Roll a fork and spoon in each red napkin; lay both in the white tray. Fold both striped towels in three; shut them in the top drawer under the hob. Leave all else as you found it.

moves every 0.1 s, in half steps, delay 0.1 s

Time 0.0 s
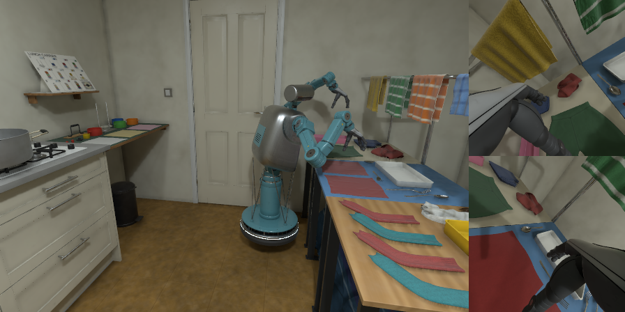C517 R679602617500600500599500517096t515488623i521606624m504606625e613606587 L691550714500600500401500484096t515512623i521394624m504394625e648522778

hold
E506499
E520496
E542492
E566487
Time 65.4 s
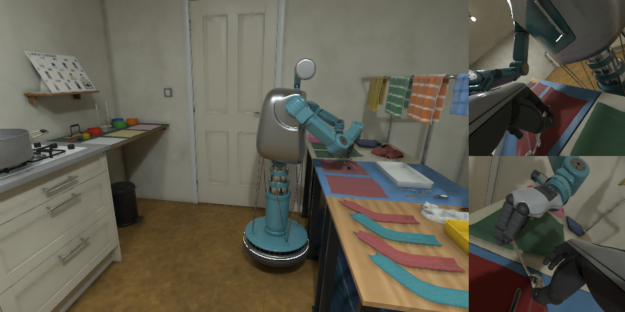C517 R694623665491600504545501589050t515514624i521579625m504580625e642588590 L672622679486595473542531585000t514457624i517447625m506455563e656558766

R500516500506502511500
R500518502506502511500
R500518502506500509500e504496499
R502518500506500509500e506492497
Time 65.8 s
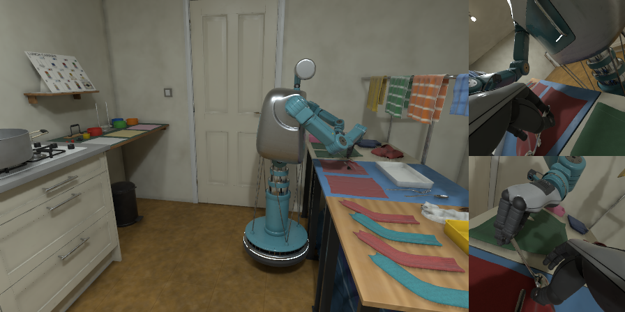C517 R694626666483598508546500589050t515514624i521579625m504580625e642589591 L672622679486595473542531585000t514457624i517447625m506455563e656558766

R504520497506500511500e506492499
R506520497506502511500e507492503
R508522497504500509500e507492505
R508522497503500508500e507490507
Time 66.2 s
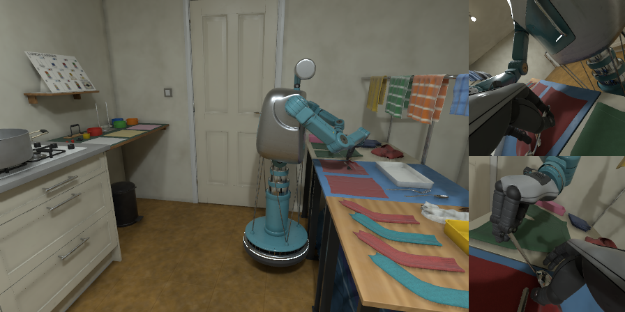C517 R695630666475596512546500589050t515514624i521579625m504580625e643587591 L672622679486595473542531585000t514457624i517447625m506455563e656558766

R508518497503500508500e507490505
R506512497503500506500e507492503
R504508499
hold
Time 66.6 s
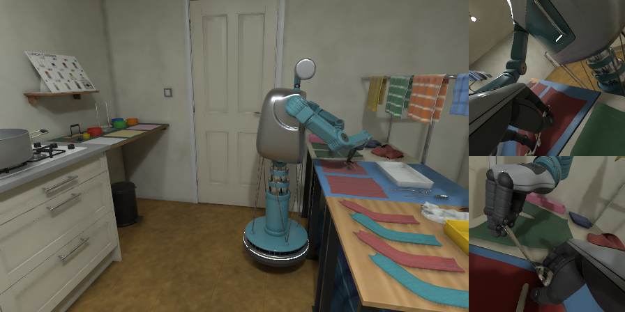C517 R696634665471595514546501589050t515514624i521579625m504580625e645585592 L672622679486595473542531585000t514457624i517447625m506455563e656558766

R500500500
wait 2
Rt500505500i500495500m500495500
hold
Ri500495500m500495500
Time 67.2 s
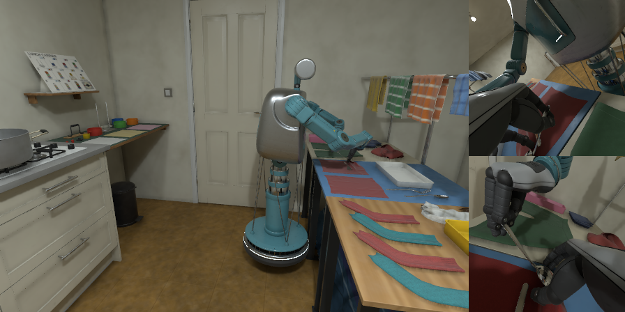C517 R696634665471595514546500589049t515515624i521578625m504579625e645585592 L672622679486595473542531585000t514457624i517447625m506455563e656558766

Rt500504500i500495500m500495500
Rt500504500i500495500m500495500
Rt500504500i500495500m500495500
Rt500504500i500495500m500495500
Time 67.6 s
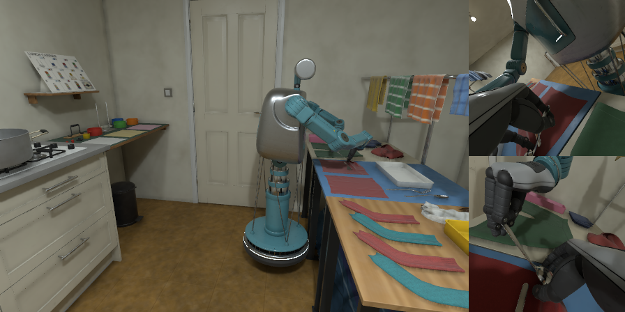C517 R696634665471595514546501589037t515520624i521572625m504572625e645585592 L672622679486595473542531585000t514457624i517447625m506455563e656558766

Rt500504500i500495500m500495500
Rt500499500i500495500m501500500
Ri500495500m500501500
Ri500495500
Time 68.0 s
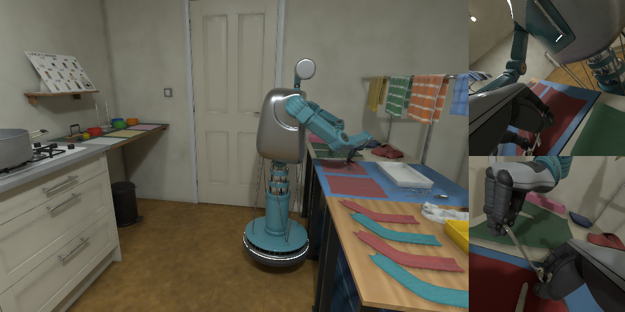C517 R696634665471595514546501589029t515523625i521566625m504568626e645585592 L672622679486595473542531585000t514457624i517447625m506455563e656558766

Ri500495500
Rt500503500i500499500m500499500
Rt501508499i500498499m500497499
Rt500506499i500499499m500498499
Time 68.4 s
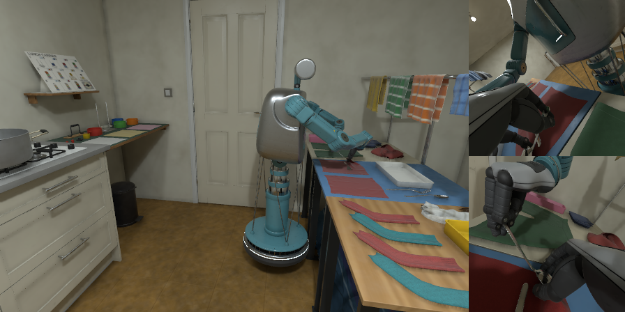C517 R696634665471595514546501589029t515521624i521561626m504569626e645585592 L672622679486595473542531585000t514457624i517447625m506455563e656558766

Rt500505499i500498499m500497499
hold
hold
Ri500499500
